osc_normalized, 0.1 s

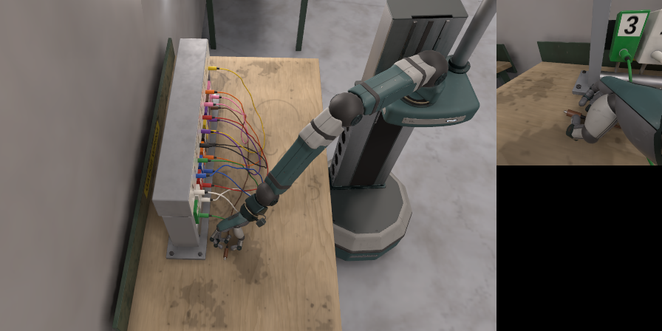R 489 -659 18, 64 -12 -76, -18 -98 0, 13, tips 17 27 107, 17 67 108, 6 44 74. Base. Camera 1010 -610 1340, -54 2 -84, 4 100 0

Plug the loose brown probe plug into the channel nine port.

[0.002, -0.005, -0.032, 0.000, 0.000, 0.000, 0.89, 0.000, 0.000, 0.000, 0.000, 0.000, 0.000, 0.000, 0.000, 0.000, 0.000, 0.000, 0.000]
